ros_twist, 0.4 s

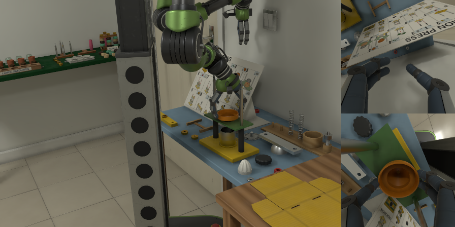R 201 -21 151, -1 1 -100, -100 -7 1, 72, tips 0 -45 145, 12 44 147, -12 45 146. L 304 350 342, 0 0 -100, -7 100 0, 32, tips 0 25 146, 12 -24 146, -12 -24 146. Base. Camera 59 -1466 732, -5 93 -37, 100 2 -7

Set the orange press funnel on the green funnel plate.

right_twist: {linear: {x: 0.001, y: 0.001, z: -0.016}, angular: {x: 0.00, y: 0.00, z: 0.00}}
right_gripper: {position: 0.057}
right_thumb: {thumb_x: 0.000, thumb_y: 0.000, thumb_z: 0.000}
right_index: {index_x: 0.000, index_y: 0.000, index_z: 0.000}
right_middle: {middle_x: 0.000, middle_y: 0.000, middle_z: 0.000}
left_twist: {linear: {x: 0.000, y: 0.000, z: 0.000}, angular: {x: 0.00, y: 0.00, z: 0.00}}
left_gripper: {position: 0.032}
left_thumb: {thumb_x: 0.000, thumb_y: 0.000, thumb_z: 0.000}
left_index: {index_x: 0.000, index_y: 0.000, index_z: 0.000}
left_middle: {middle_x: 0.000, middle_y: 0.000, middle_z: 0.000}
cmd_vel: {linear: {x: 0.000, y: 0.000}, angular: {z: 0.000}}
